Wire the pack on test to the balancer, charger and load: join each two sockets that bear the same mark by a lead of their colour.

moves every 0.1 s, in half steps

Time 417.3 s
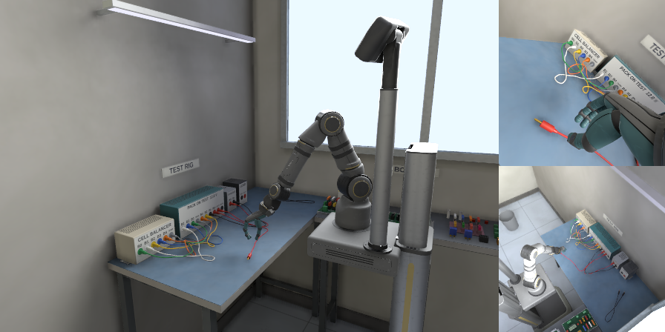C512 R500635545498599490410503543019t513523604i518555605m504555605e571524541

hold
hold
R494516491500490500500
R487534479500480500500
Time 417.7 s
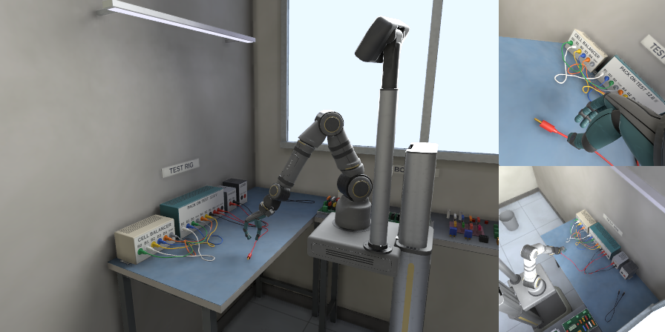C512 R500636545498599490409502542019t513523604i518555605m504555605e570524541

R483552473500472500500e446528539
R483554473498472500500e443534549
R487550481498480500500e450534550
R492542488e462530542
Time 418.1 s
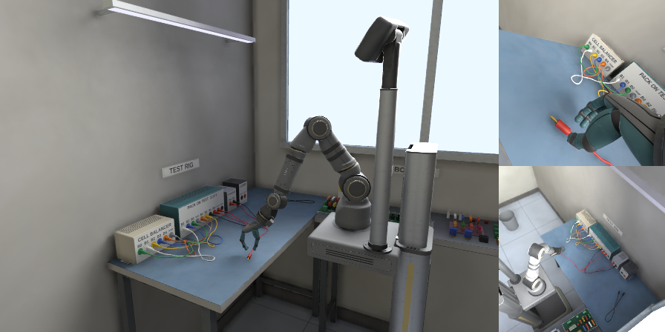C512 R497645540500599489404503527019t513523604i518555605m504555605e561529548

R498536498e470528533
R500530500e475522526
hold
R500510500
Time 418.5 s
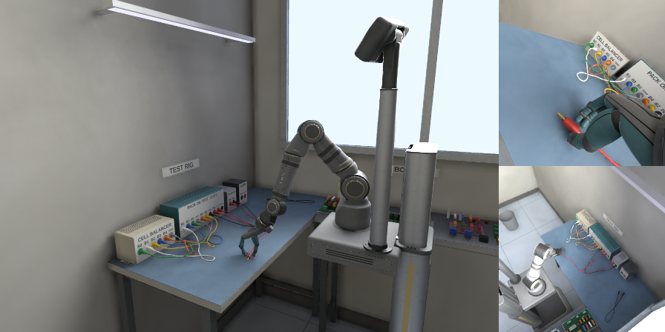C512 R497650540500599489404503526019t513523604i518555605m504554604e556533553

hold
Rm500501502
R504506501i500501500m500502502
Rt500502500i500498500m500500502
Rt500505500i500496500m500498501
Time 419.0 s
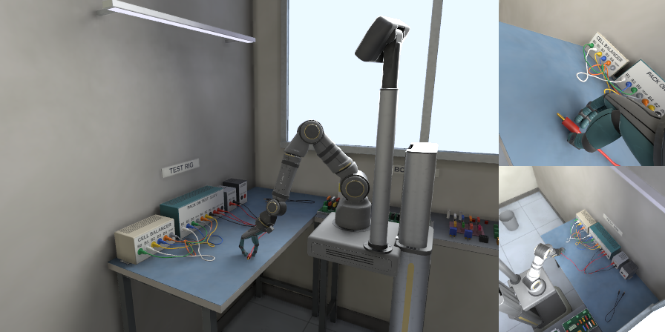C512 R497650540499599490404502526018t513524604i518554605m504554604e556533553

Rm500497501
Rt500504500i500496500
Rt500504500i500496500m500497501
Rt500499500i500501500m500497501
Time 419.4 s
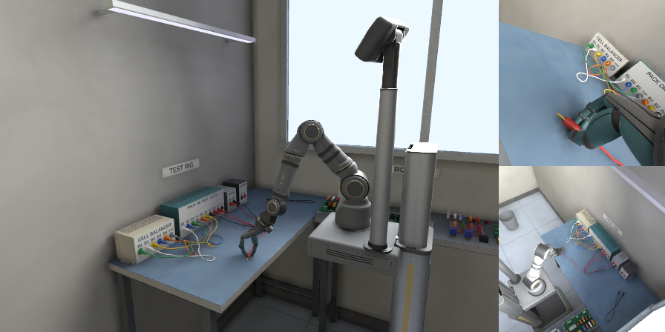C512 R496650540499599490404502526011t513527605i518550605m504552604e556533553

Ri500501500m500496501
hold
Rm500496500
Rm500495500
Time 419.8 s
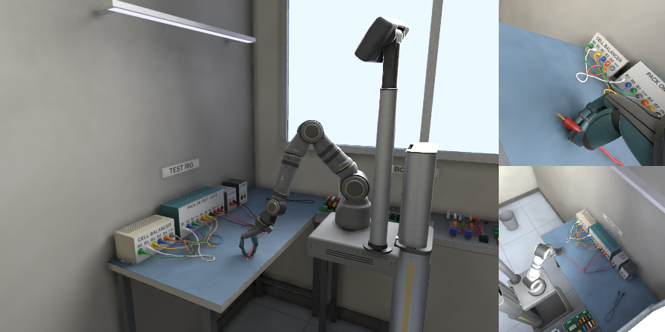C512 R496650540499599490404502526012t513526605i518551605m504551605e556533553

hold
hold
Rm500496501
hold
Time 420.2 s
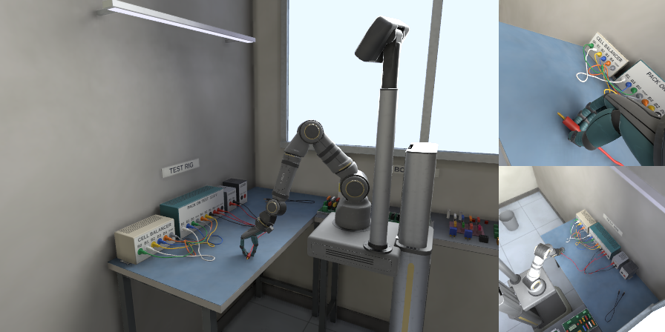C512 R496650540499599490404502526011t513526605i518551605m504548605e556533553

Rm500496501
Rm500497500
Rt500508498i500495499m500498499
Rt501516495i499490497m500496498
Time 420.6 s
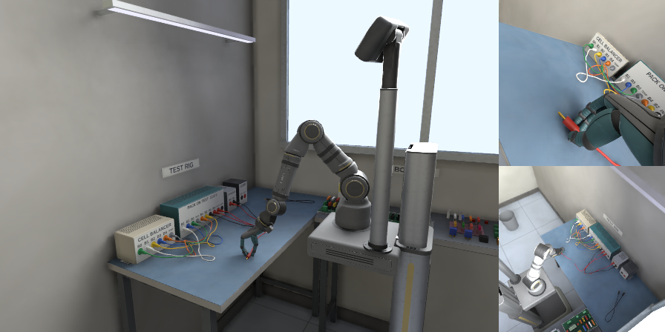C512 R496650540499599490404502526009t513526604i518550605m504546605e556533553

R506506499t502521492i499487495m500494497
R506492501t502519493
R506472501t502519493e524482504
R505442505498504500500i499488495e549464497
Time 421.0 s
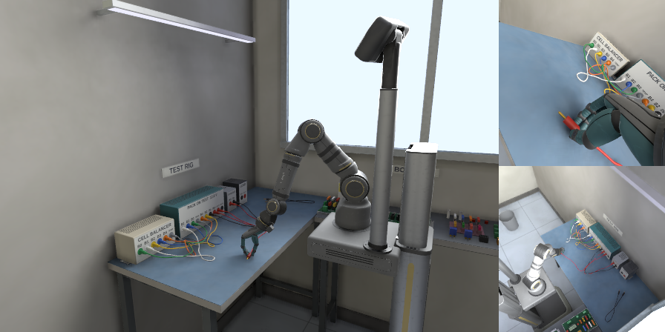C512 R497649540500599489404503526006t513529604i518549605m503546605e557532553

R508418512500508500500i499487495m501493497e571450478
R515406519500516500500
R522406524500522500500
R522426522498524500500
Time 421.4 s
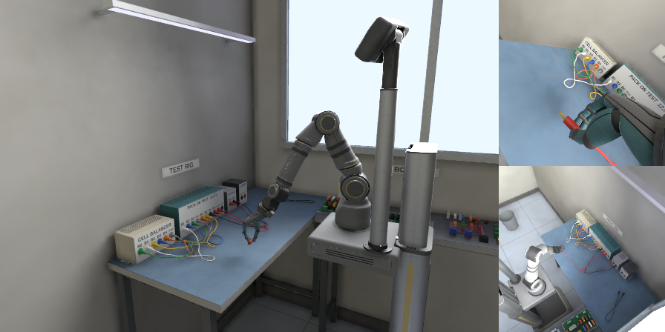C512 R499634542499599490406503534006t513529604i517549605m504546605e571524548

R521452520498522500500
R514480513t502517494i500489496
R507492507500508500500t501514495i500491497m500495498
hold
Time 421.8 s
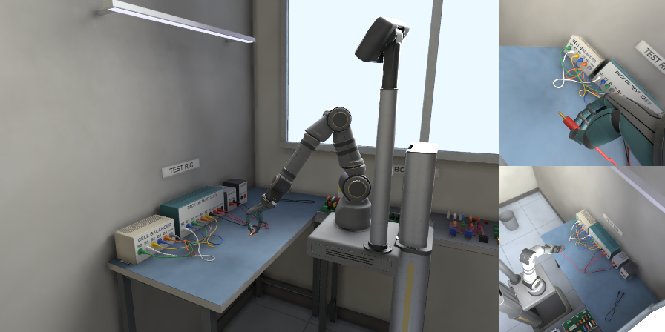C512 R502628545498599489410503543006t513529604i518549605m504546605e578521545

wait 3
R499500504
hold
R499500504
hold
hold
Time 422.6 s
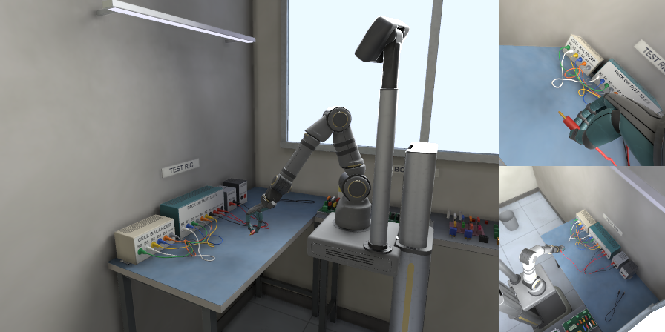C512 R502628545498599489410503544006t513529604i518549605m504546605e578521545

R500500502 B504500500
B515500500
B530501500
B545502501
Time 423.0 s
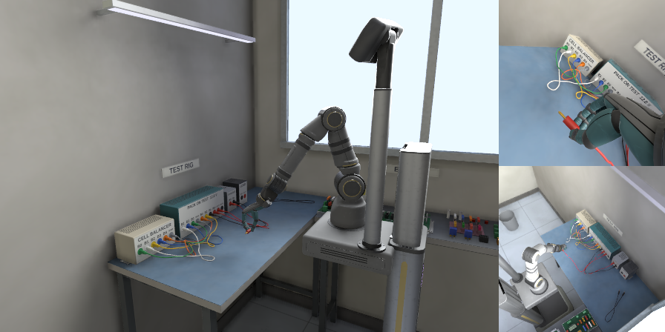C512 R495628549497599489410502544006t513529604i518549605m504546605e573521548

B555502501
B561502501
R500500502 B560501501
B555501501
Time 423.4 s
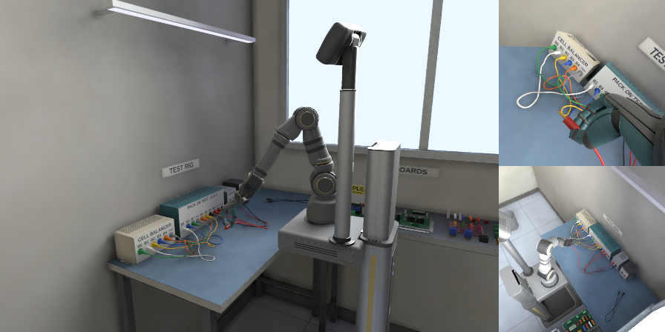C512 R474628561498599489410503543006t513529604i518549605m504546605e553521559

B544501500
B530501500
B514501500
hold
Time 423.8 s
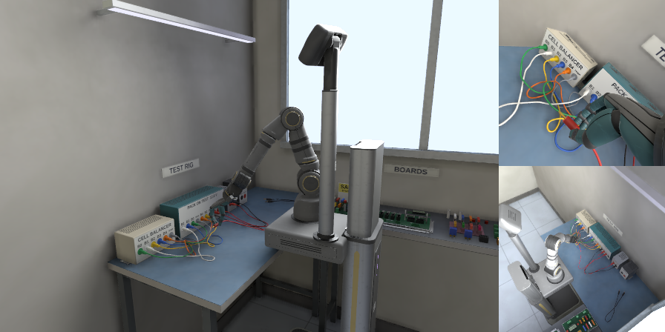C512 R464628566498599489410503543006t513529604i518549605m504546605e541521566

hold
hold
hold
R498480514500502498500
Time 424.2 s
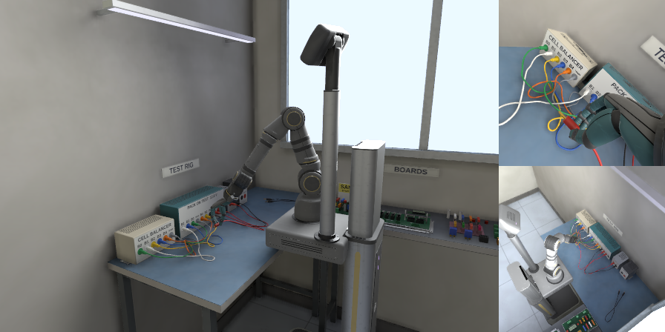C512 R465628565498599489410503543006t513529604i518549605m504546605e541521566

R497460528501506496500
R499446553500514490500
R504446572499522484500
R509452589498528477500
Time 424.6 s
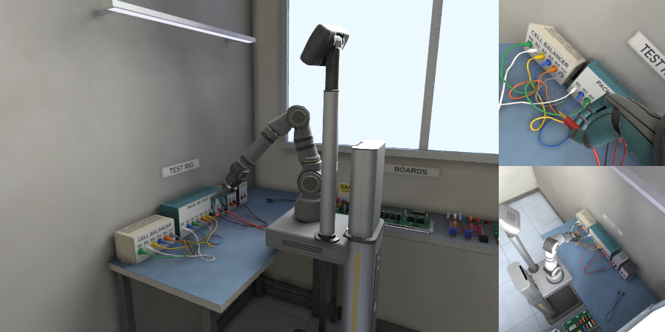C512 R465619575503599489415508552006t513529604i518549605m504546605e546520567

R516460604497534473500
R523470620495538471500
R530480631493542470500
R532486638490542474500t501516494i499489496m500494497
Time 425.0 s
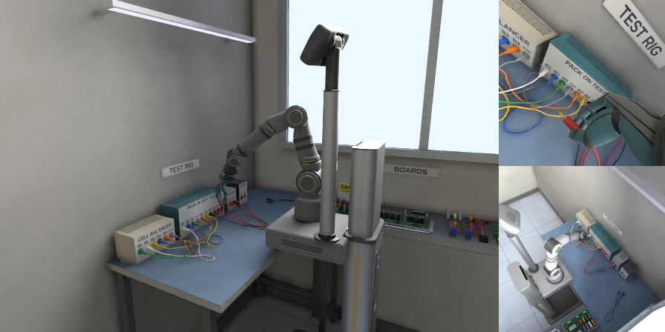C512 R468614593515598485429522567006t513529604i518549605m504546605e546520570

R534494638490542476500t502518493i499488495m500493497
R536500638489544480500t501516494i500489496m500494497
R539506637491544484500t501514495i500490496
R541508637494546489500m500495498
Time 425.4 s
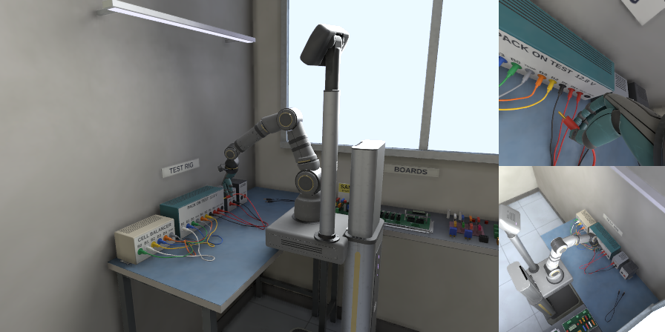C512 R476614619522593471456536582006t513529604i518549605m504546605e540522577

R543512636495546493500
R543516634498548498500
R544520632500548502500
R546522630503550505500t501515495m500494497e486530556
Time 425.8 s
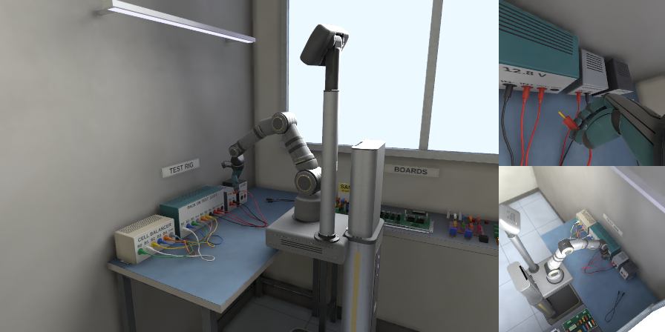C512 R482616640516592465479538590006t513529604i518549605m504546606e535527587

R548526628509550508500t501517494i499489496
R549530626513552508500t501515495i499490496
R549534623519554509500t502518494i499489496m500494497
R548538618523554510500t502519493i500487495m500493497
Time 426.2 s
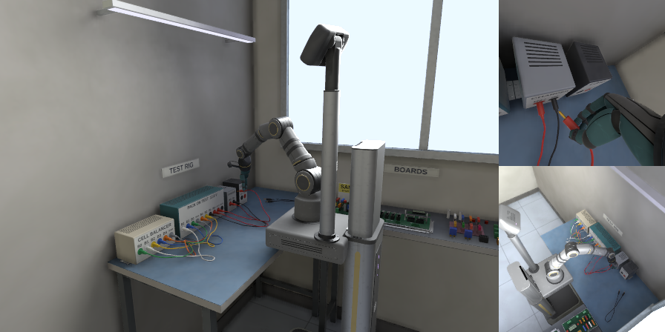C512 R491622665498595469511531595006t513529604i517549605m504546605e533533596

R549544612527554511500t502520492
R547550602531552510500t502520492
R545556587533552508500i498487495m501492496
R538560570532546506500
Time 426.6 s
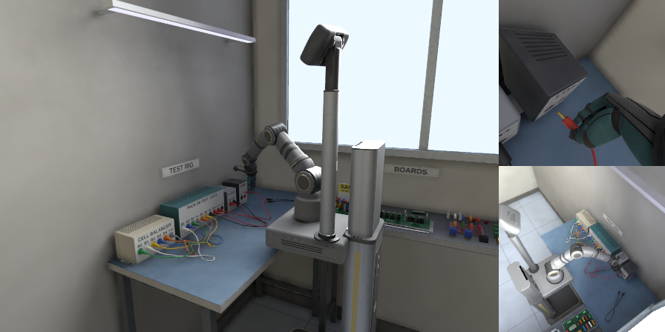C512 R500631683486598489540516590006t513529604i518549605m504546606e528540602

R532556546528536505500
R522548524522526502500
R513534506514516500500
R507522497508510499500t501516494i500489496m499494497
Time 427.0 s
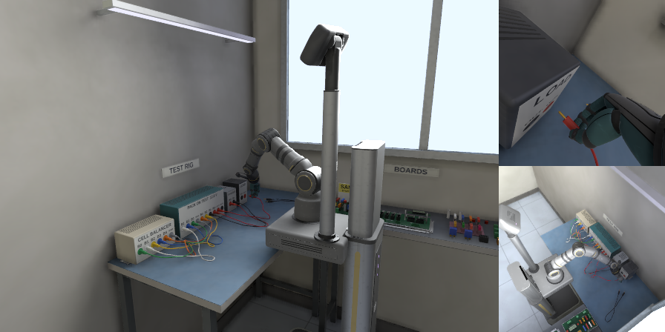C512 R503639688484599503553506584006t513529604i517549605m504545605e520547602

Rt501515495i500490496
R500504498
hold
hold
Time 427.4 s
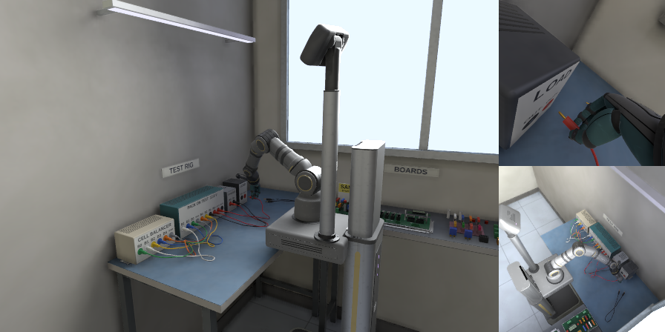C512 R504640688484599504554505584006t513528605i517549605m503545605e519548601

hold
hold
hold
R500500498
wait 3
R497498504498492498500
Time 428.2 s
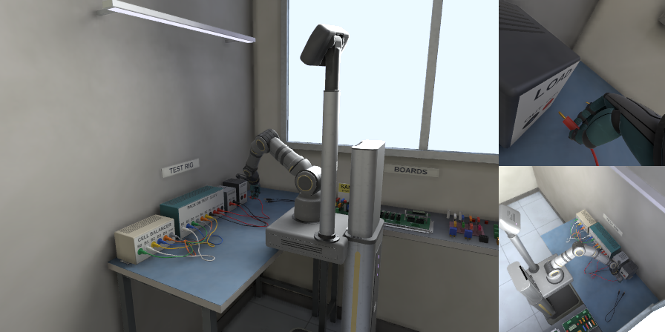C512 R504641687484599504554505584006t513528605i517549605m503545605e519548601

R495496507497484495500
R494496511497480495500
R492496511497480495500
R494498509497484495500
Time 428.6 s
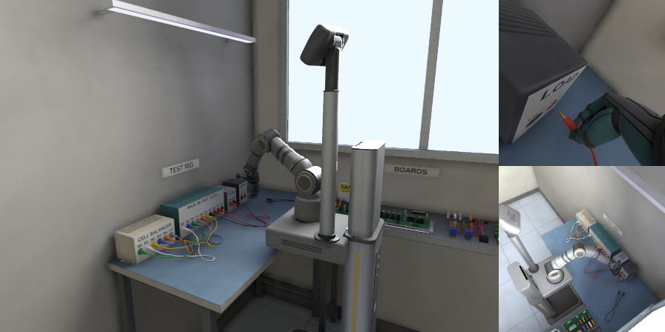C512 R503640689487599500544505589006t513528605i517549605m503545605e521548603

R495498505499488496500
hold
R500498502500498500500
hold
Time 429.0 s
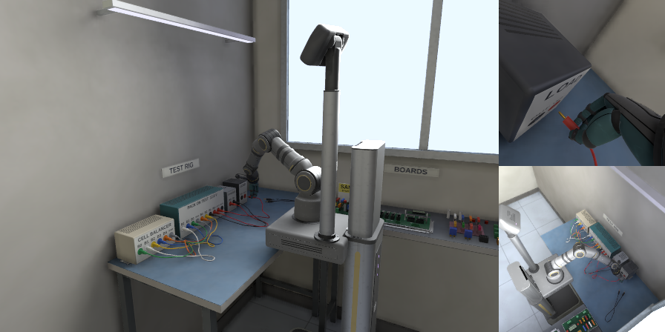C512 R502640690488599500541505591006t513528605i517549605m503545605e521548604

hold
R500500500
hold
R496500501
R493500503498500498500
R489500506
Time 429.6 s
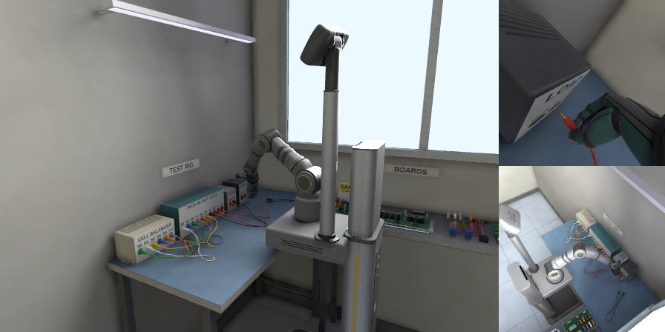C512 R502640690488599499541505591006t513528605i517549605m503545605e521548604

R488500508
R486500510
R486500508
R486500508
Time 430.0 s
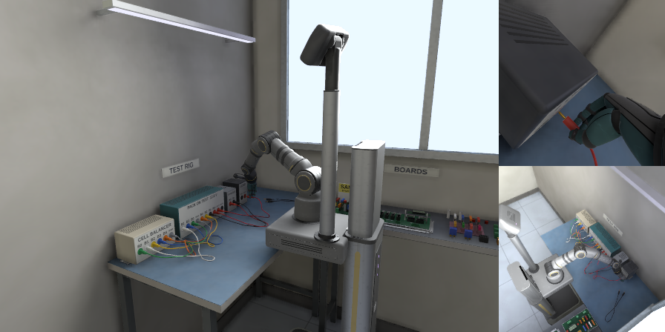C512 R499640691489599499541506591006t513528605i517549605m503545605e521550605

R489498506
hold
Rt501517494i500489496
R496500501t502519493i500488495m501494497
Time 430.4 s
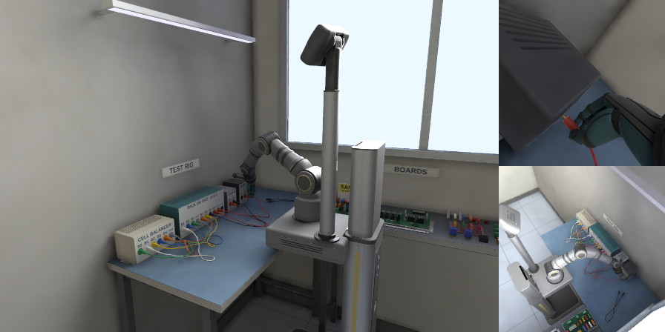C512 R498640692489599499541506591006t513528605i517549605m503545605e521551606

Rt502521492i500487495m501493497
Ri500486494
Rt503524489i499484493m501491495
R491498505t503528487i498482492m501490495
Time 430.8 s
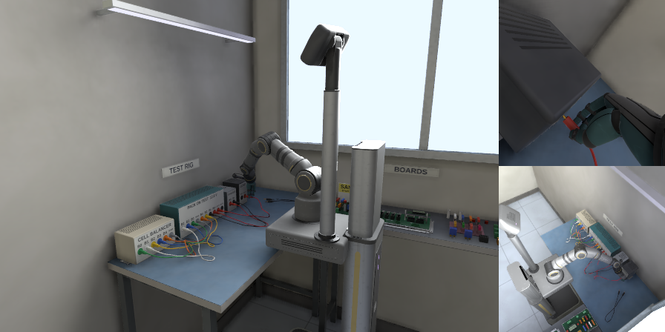C512 R498640692489599499541506591005t513529604i518549605m503545606e521551606

R487498506i498481492
R482498507
R481500507t503529487m500489495
R481498505
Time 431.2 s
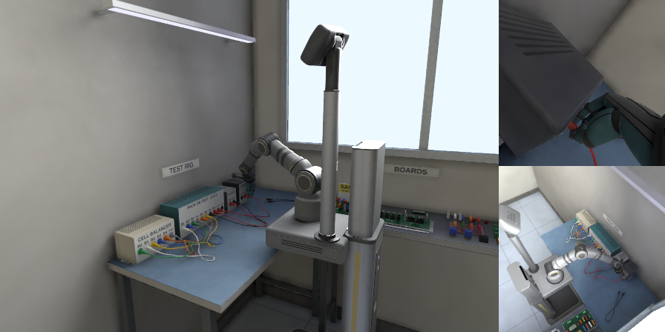C512 R497640693490599499542506591005t513529605i521548606m503545606e520552606

R479498504
R477498504t504530486i496481491m503489494
R477498504
R477500502
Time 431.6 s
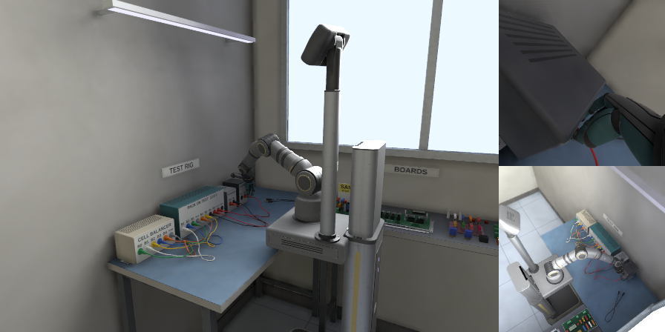C512 R496640693490599499542506591004t510529604i517548606m501544606e520553607

R480502500
R484502501
R491502503
R498502502
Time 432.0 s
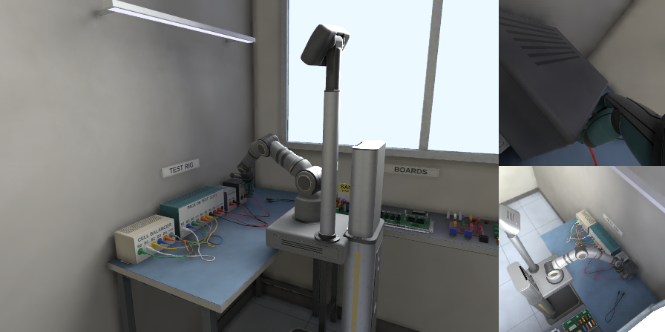C512 R495640693490599499542505591004t510530604i516548606m501544606e520554607

R502502498
R507502497
R509502495
hold
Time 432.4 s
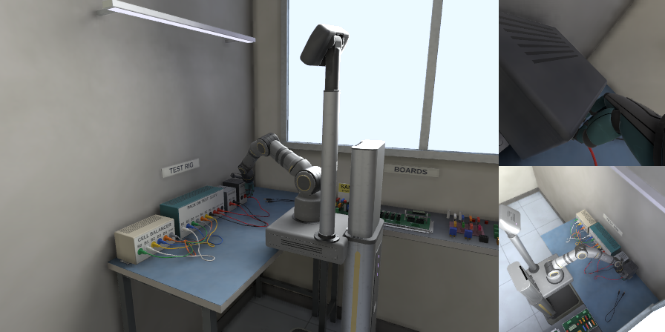C512 R496640693489599499541506591004t512530605i517548606m501544606e520553606

hold
hold
R504500499t504527488i500481492m503491495
R504498499t502514494i500491496m503498497
R507498497t501499499i501503499m502508500
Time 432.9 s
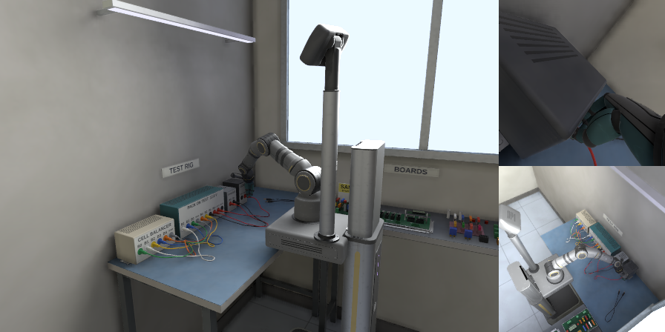C512 R496640693489599499541506591005t513529605i516549606m503545605e520552606

R509494495t500494500i501507500m500511500
R514482492t500493500i501507500m500511500
R520472489500502500500t499493500i501506500m501506500
R536466478500510502500t500497500i501502500m501502500
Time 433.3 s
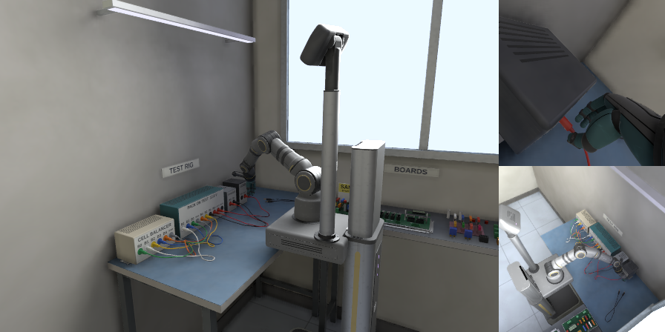C512 R499637692489599499542506591021t513522604i518556605m503556605e521550605

R555470467500516502500
R555476465498518502500t500501500i500499500
R548484472498514502500
R527492483
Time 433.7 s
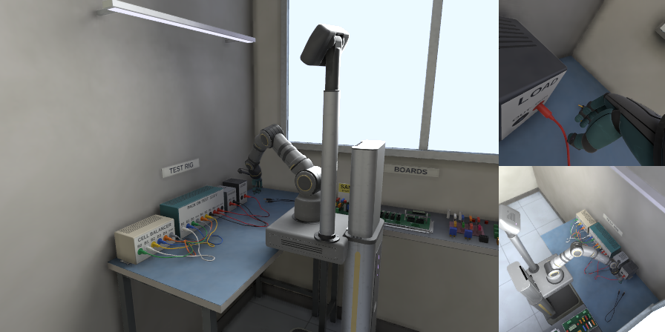C512 R507633686487599499550507586021t513523604i518556605m504556605e523542600

R514496492500504500500
hold
hold
hold
R509486506500494500500m500499500
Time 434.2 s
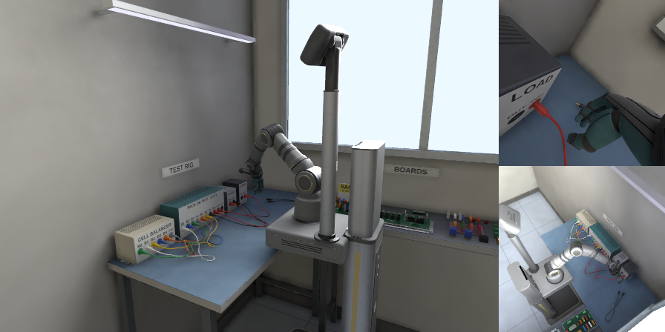C512 R508632685488599500551507586020t513523604i518556605m504556605e524541599

R522474512500486500500
R541470521500474500500
R556478528502464498500
R565488534502460498500
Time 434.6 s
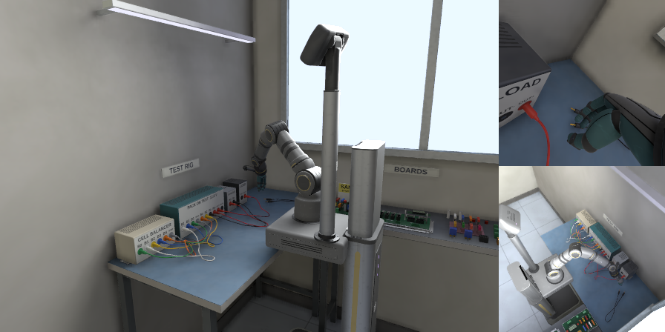C512 R514628688488599498539506592020t513523604i518556605m504555605e530538601

R569496535502458498500
R569506535502458500500
R567514532502458500500
R563524532504458501500
